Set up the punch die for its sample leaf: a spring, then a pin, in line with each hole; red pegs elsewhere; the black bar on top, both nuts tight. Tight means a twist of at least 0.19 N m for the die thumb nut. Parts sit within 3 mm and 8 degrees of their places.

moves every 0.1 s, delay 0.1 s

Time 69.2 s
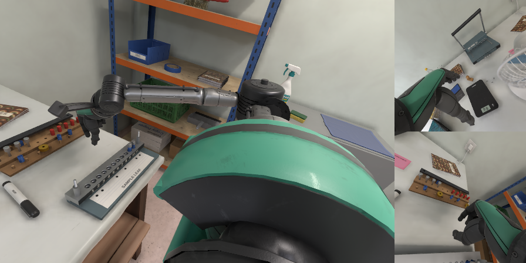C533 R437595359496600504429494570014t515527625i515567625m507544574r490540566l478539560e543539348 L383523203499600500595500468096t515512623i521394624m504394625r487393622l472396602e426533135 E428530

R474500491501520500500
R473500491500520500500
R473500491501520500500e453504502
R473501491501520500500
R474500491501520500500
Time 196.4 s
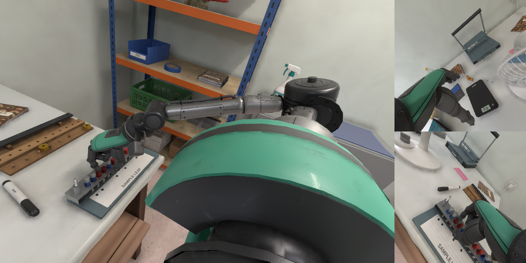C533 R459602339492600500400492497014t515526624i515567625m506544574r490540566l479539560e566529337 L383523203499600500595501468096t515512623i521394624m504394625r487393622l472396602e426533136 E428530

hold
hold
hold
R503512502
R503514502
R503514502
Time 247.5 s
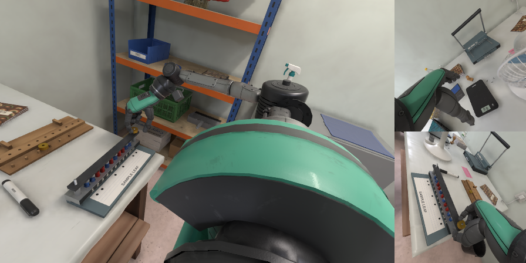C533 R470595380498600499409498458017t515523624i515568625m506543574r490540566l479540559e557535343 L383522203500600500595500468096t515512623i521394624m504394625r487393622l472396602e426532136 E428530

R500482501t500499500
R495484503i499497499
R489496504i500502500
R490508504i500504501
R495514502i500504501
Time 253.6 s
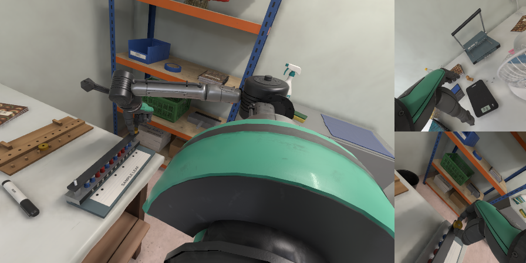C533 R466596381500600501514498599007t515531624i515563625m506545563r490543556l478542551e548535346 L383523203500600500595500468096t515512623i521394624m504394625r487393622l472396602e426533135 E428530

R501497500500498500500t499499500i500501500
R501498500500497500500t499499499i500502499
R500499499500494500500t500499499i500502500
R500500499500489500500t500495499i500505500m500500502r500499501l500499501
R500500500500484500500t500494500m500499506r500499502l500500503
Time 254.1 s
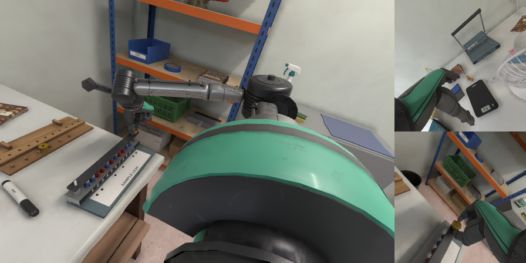C533 R466596381500600502507498600012t515528623i516566625m506545563r490543556l478542551e550534346 L383523203500600500595500468096t515512623i521394624m504394625r487393622l472396602e426533135 E428530

R501500500500481501500t500496501m500498507r500498506l500499504
R500500500500480501500i499500500m500499507r500499504l501498506
R500499500500480500500m500500505e517493492
R500499500499480500500t501501500m500500502r500500502l500500502
R500500500499480500500m500501502l500500502
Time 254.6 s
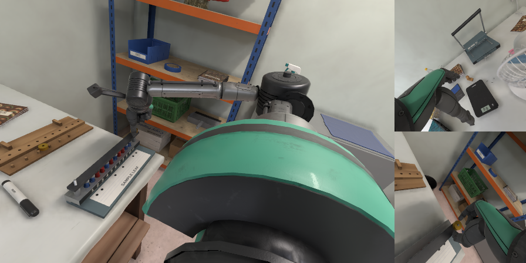C533 R467595381500600502474498597018t514523624i515570625m507543573r490541561l479540557e557530342 L383522203500600500595500468096t515512623i521394624m504394625r487393622l472396602e426533135 E428530

R500499500500480501500r500500502
R501500500500480501500r500500502
R501499500500480500500r500500502l501499501
R501500501499480500500r500500502
R500500500499480500500
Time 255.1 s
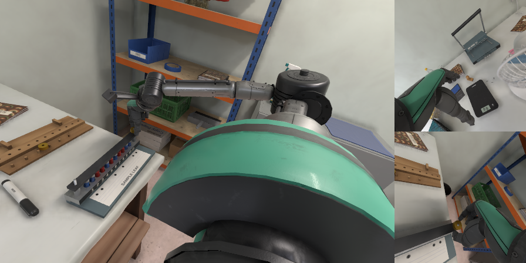C533 R466595381499600502443498582018t515524624i515570625m507544574r490541565l479539560e562526339 L383522203500600500595500468096t515512623i521394624m504394625r487393622l472396602e426532135 E428530

R500500500499481500500e505500497
R500499500500481500500
R500499500500480501500r500499501
R501500500500480500500
R500500500500480500500
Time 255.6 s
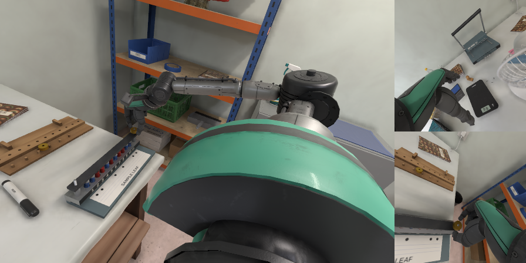C533 R466595381499600501418498558018t515524624i515570625m507544574r490540566l479539560e564526337 L383522203500600500595500468096t515512623i521394624m504394625r487393622l472396602e426533135 E428530

R500499500500480500500
R500499500500480500500
R501499500500480500500
R500500500499480500500
R500500500499479500500
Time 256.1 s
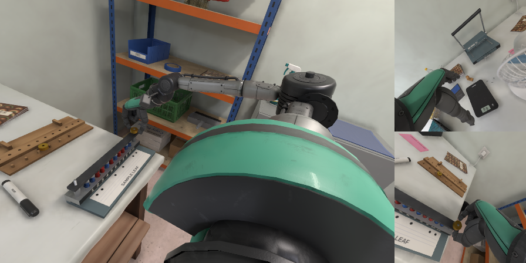C533 R466595381499600501404498527018t515524624i515570625m507544574r490540566l479539560e564529338 L383522203500600500595500468096t515512623i521394624m504394625r487393622l472396602e426533135 E428530

R500500500500479500500
R500499500500480501500
R500500500500480501500
R500499500500480500500
R500500500500480500500
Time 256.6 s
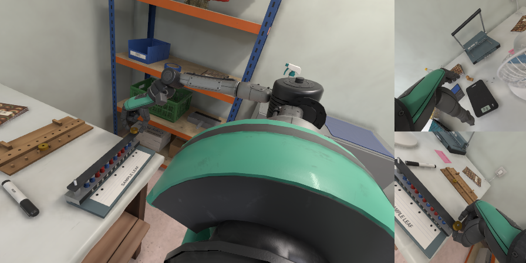C533 R466595381498600500400498493018t515524624i515570625m507544574r490540566l479539560e560533341 L383522203500600500595500468096t515512623i521394624m504394625r487393622l472396602e426533135 E428530

R500499500500480500500
R500500500500480500500
R500499500500481500500
R500499500500484500500
R500499500500489500500
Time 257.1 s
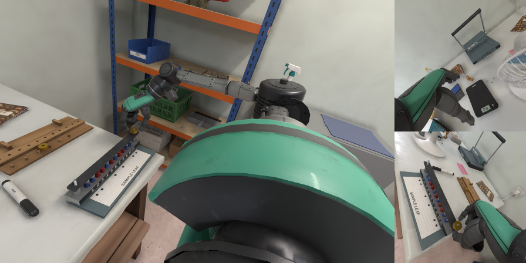C533 R466595381498600500408498460018t515524624i515570625m507544574r490540566l479539560e554535344 L383522203500600500595500468096t515512623i521394624m504394625r487393622l472396602e426532135 E428530

R500500500500494499500
R501500500500497499500
hold
hold
hold
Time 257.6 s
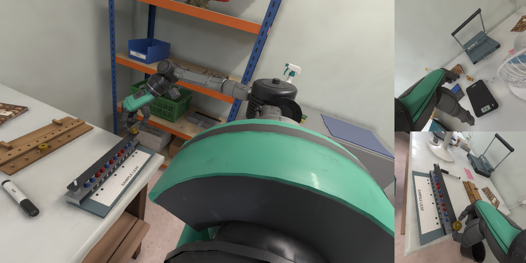C533 R466595381499600500412499452018t515524624i515570625m507544574r490540566l479539560e552536345 L383522203500600500595500468096t515512623i521394624m504394625r487393622l472396602e426532135 E428530

R500501500t500504500i500496500
Rt500510500i501490500
R500501500t500505499i501496499r500500499
Rt502518494i503483494m500500498r500500498l500500498
Rt504532486i506468485m500500497r500500497l500500497
R500500500t505541479i507461478m500500497r500500497l501500497
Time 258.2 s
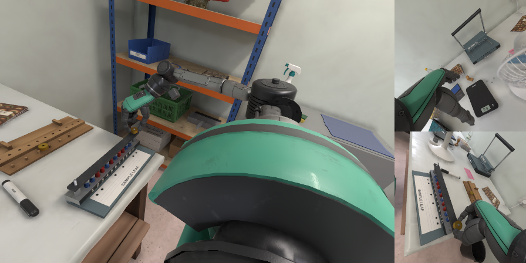C533 R466596381499600499412499452008t515531623i516564624m507544572r490540564l479539558e552536345 L383522203500600500595500468096t515512623i521394624m504394625r487393622l472396602e426532135 E428530

Rm500500497r500500497l501501497
Rt507541479i508461478m500500497r500500497
Rt507538481i507463480m500500497r500500497l500500498
R500499500500501500500t505531487i505469486m500500497r500500497l500500498
R500500500500503500500t505523491i504476491m500500497l500500498
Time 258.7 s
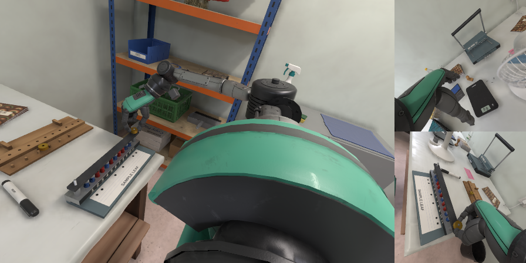C533 R466596381499600499412499452007t514531623i516563624m507544568r490540560l479539554e552536345 L383522203500600500595500468096t515512623i521394624m504394625r487393622l472396602e426532135 E428530

R500500500500506501500t505525490i504475490m500500497r500501497l500501498
R500500500500511500500t504524491i502476490m500500497l500501498
R500500499500515500500t504525490i499475489m500500497
R500500499500518500500t505524491i500476490m500501498r499501499l500501499
R500500499500519500500t506520493i498481492l500501499
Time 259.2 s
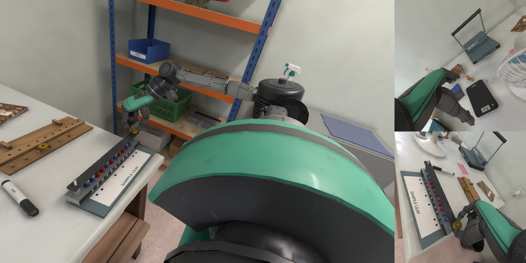C533 R466596381498600500404498471007t513531623i523561625m507544563r490541557l478541551e556534343 L383522203500600500595500468096t515512623i521394624m504394625r487393622l472396602e426533135 E428530

R500500499500519500500t508524491i496478490r500501499
R500500502501519500500t508529488i504475490r500502499e513498493
R500500503501520500500t508534485i505472487
R499500502500519500500t508537482i503467483
R500500500500514500500t508540478i498464478
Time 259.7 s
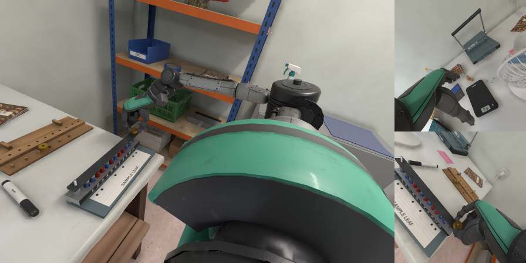C533 R466596380499600499400499503005t518533623i520560624m507545563r490543556l478542551e562532340 L383522203499600500595501468096t515512623i521394624m504394625r487393622l472396602e426533135 E428530

R500500503501510500500t506540478i504463478
R501500506501508500500i506465479
R505500507501507500500t496521488i506468479
R506499506501507500500t495516491i506471483
R507499506501506500500t493509496i505474486
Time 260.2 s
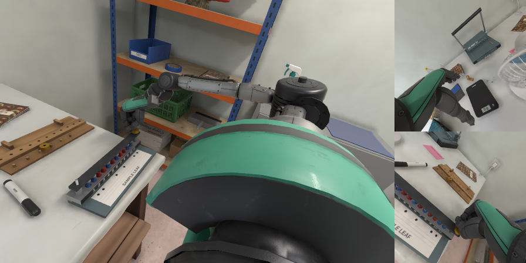C533 R465596380498600500401498516000t527557614i517552622m507545563r490543556l478542551e563531339 L383523203500600500595500468096t515512623i521394624m504394625r487393622l472396602e426532136 E428530

Rt492506498i504477489
Rt489478510i498508504m499499512r500497510l501498509
R501500501500500500500i498509503
Ri498509502r500499508
R502502501t489482506i499504501m500500502r500500502l500500502
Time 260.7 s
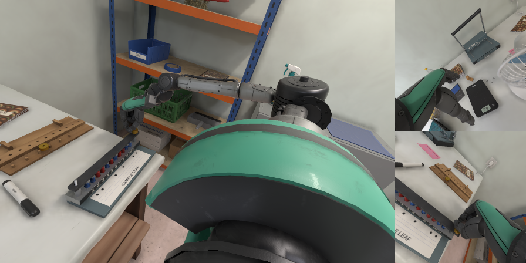C533 R464595379497600500402497519000t523547621i515561626m506544574r490540565l479539559e563530339 L383523203500600500595500468096t515512623i521394624m504394625r487393622l472396602e426533136 E428530

Rt489482504i500499500r500500501
Rt487480504
Rt485479504
R507503505500499499500t485473503i500504500
R510503508501498498500t484466501i499510499
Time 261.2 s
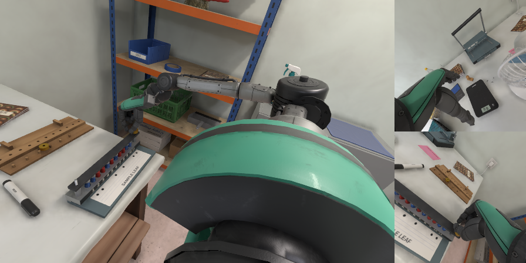C533 R464595379497600499402497518000t521540623i516561626m506544574r490540566l479539560e563530340 L383523203500600500595500468096t515512623i521394624m504394625r487393622l472396602e426533136 E428530

R511503509501498498500t483465500
R508502508501498499500t484473498
R502500502500496500500t503503500i500502500
R500499499500495500500t509515501
R499499499500491500500t510516501
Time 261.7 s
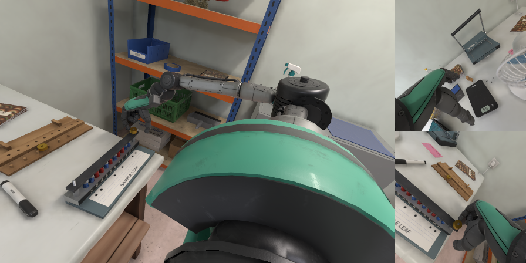C533 R466596381498600500401498513028t510514624i515570625m506544574r490540566l479539560e563531339 L383522203500600500595500468096t515512623i521394624m504394625r487393622l472396602e426533135 E428530

R500500500500486500500t505509500
R501500501500482500500t502504500
R501499500499480500500t501502500
R500498500499480500500
R500499500500480500500
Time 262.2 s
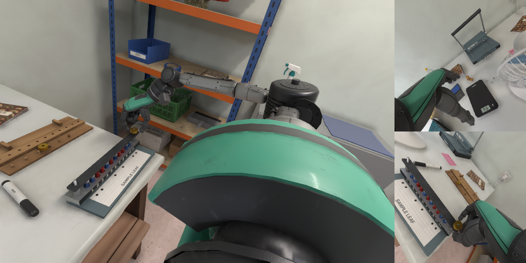C533 R466595381498600499401498484018t515523624i515570625m506544574r490540566l479539560e559534342 L383522203500600500595500468096t515512623i521394624m504394625r487393622l472396602e426533135 E428530

R500499500500481500500
R500500500500481500500
R500499501500484500500
R500500500500487500500
R500499500500492500500
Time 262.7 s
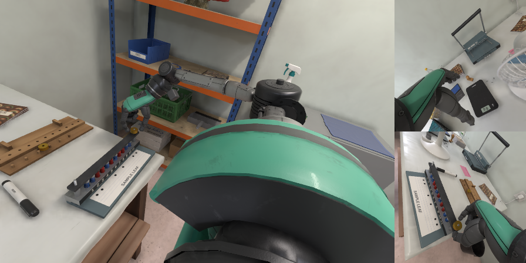C533 R466595381498600500410498456018t515524624i515570625m506544574r490540566l479539560e553536345 L383523203500600500595500468096t515512623i521394624m504394625r487393622l472396602e426533135 E428530

hold
hold
R501500500
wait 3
R499500500t500503500i500497500
R499501500t500509500i500492500
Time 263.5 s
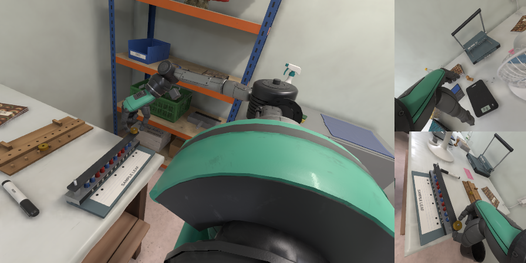C533 R467595381498600499412498453017t515524624i515569625m506544574r490540566l479539560e552536345 L383523203500600500595500468096t515512623i521394624m504394625r487393622l472396602e426533135 E428530

Rt500504499i500497499
Rt502518495i503483495m500500498r500501498l500500498
Rt504532486i506469486m500500497r500500497
Rt506542478i508460478m500500497r500500497l501500497
Rm500500497r500500497
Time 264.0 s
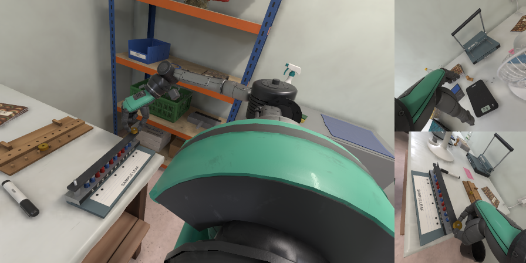C533 R466596381498600499412498453007t514531623i515563624m506544571r490540564l479539557e552536345 L383523203500600500595500468096t515512623i521394624m504394625r487393622l472396602e426533135 E428530

Rm500500497r500500497l501501498
Rm500500497r500500497l500500498
Rm500500497r500500497l500500498
hold
Rm500500497r500501497l500501498
hold
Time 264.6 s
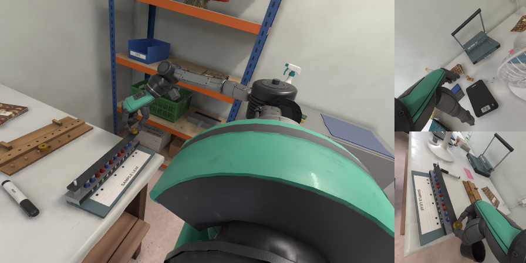C533 R466596381498600499412498453007t514532623i515563624m506544566r490540559l479540554e552536345 L383523203500600500595500468096t515512623i521394624m504394625r487393622l472396602e426533135 E428530

hold
Rm500501498r500501499l500501498
hold
R499499500
Rr499501499
hold
R499499499500500500500
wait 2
R499499500500502500500
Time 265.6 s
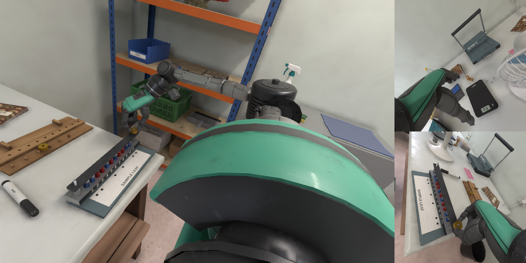C533 R466596381498600499412498453007t514532623i515563624m506545563r490542556l478542551e552536345 L383522203500600500595500468096t515512623i521394624m504394625r487393622l472396602e426533135 E428530

R499499500500504500500
R499500500500508500500
R499500500500511500500
R499500500500514500500
R499500500500514500500
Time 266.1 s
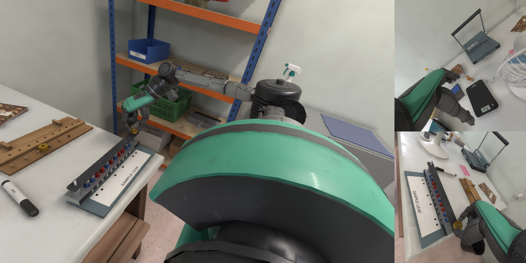C533 R466596381499600499406498465007t513532623i516563624m506545563r490542556l478542551e555535344 L383522203499600500595501468096t515512623i521394624m504394625r487393622l472396602e426533135 E428530

R499500500500510500500t509541478r500501499
hold
hold
hold
R499500500500504501500
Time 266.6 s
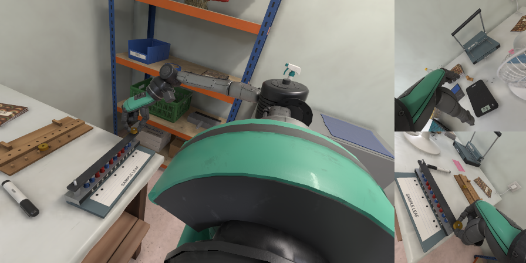C533 R466596381499600499404499473007t512532623i516563624m506545563r490543556l478542551e556534343 L383522203499600500595501468096t515512623i521394624m504394625r487393622l472396602e426533135 E428530

R499501501500508501500
R499501501501510500500t511541477
R499501501501510500500
R499501501500507500500
hold
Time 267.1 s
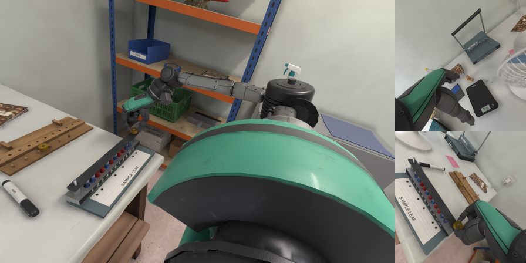C533 R466596381498600500401498486007t513532623i516563624m506545563r490543556l478542551e559533342 L383523203499600500595501468096t515512623i521394624m504394625r487393622l472396602e426533136 E428530

hold
R499501501500504500500
R499501501500508500500
R499501501501511500500
R499501501501511500500
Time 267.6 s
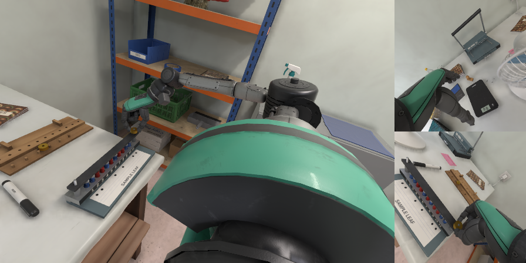C533 R466596381498600500400498495007t513532623i516563624m506545563r490543556l478542551e560532341 L383523203499600500595501468096t515512623i521394624m504394625r487393622l472396602e426533136 E428530

hold
R499501501500503500500t513541477i508462479
hold
hold
R499501501500504500500
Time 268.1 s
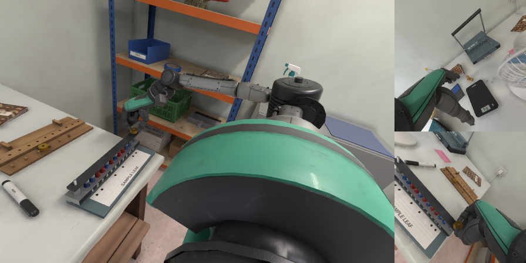C533 R466596381498600500400498500007t514531623i516563624m506545563r490543556l478542551e561532340 L383522203499600500595501468096t515512623i521394624m504394625r487393622l472396602e426533135 E428530

R499501501500508500500
R499501501500510500500e505500497
R499501501500509500500
R499501501500506500500
hold
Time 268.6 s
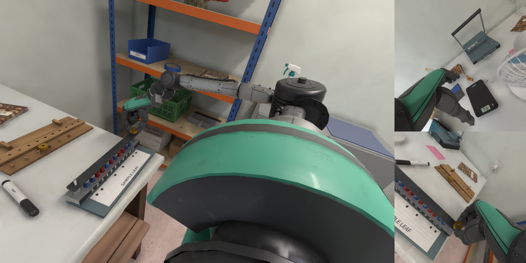C533 R466596381498600500401498512007t513531623i516563624m506545563r490543556l478542551e562531340 L383522203499600500595501468096t515512623i521394624m504394625r487393622l472396602e426533136 E428530

hold
R499500500t510533485i505470486
R499499500t503512497i501489497
Rt500499500i500501500
R500499500t500499500i499501500
Rt501499499i500502500
R500498500500501500500t501499499i500502500
